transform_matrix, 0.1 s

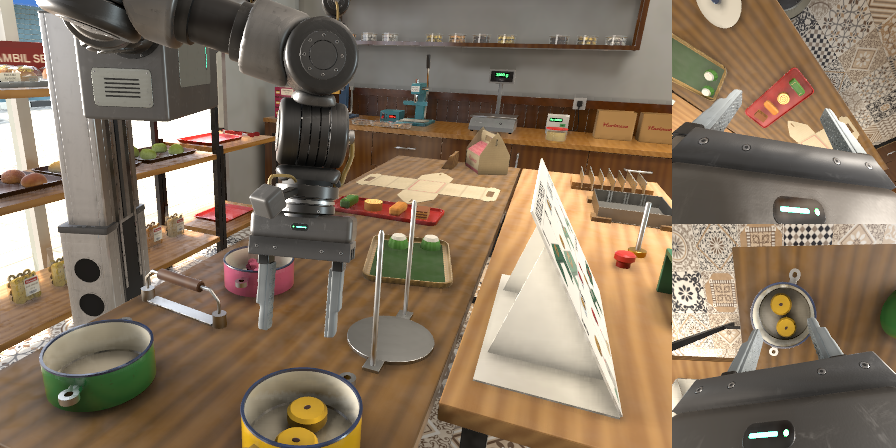R 448 -660 159, -3 -27 -96, -99 13 -1, 63. L 430 260 375, 0 0 -100, -26 97 0, 110. Camera 505 -1145 436, -4 95 -31, 100 5 3
right matrix: -0.125 -0.992 -0.028 0.448 -0.955 0.128 -0.268 -0.660 0.269 -0.007 -0.963 0.159; gripper: 0.063
left matrix: -0.966 -0.259 -0.001 0.430 -0.259 0.966 -0.005 0.260 0.002 -0.004 -1.000 0.375; gripper: 0.110

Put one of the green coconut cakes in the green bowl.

right matrix: -0.125 -0.992 -0.027 0.443 -0.967 0.128 -0.220 -0.600 0.221 -0.001 -0.975 0.169
left matrix: -0.966 -0.259 0.000 0.430 -0.259 0.966 -0.005 0.260 0.002 -0.005 -1.000 0.375
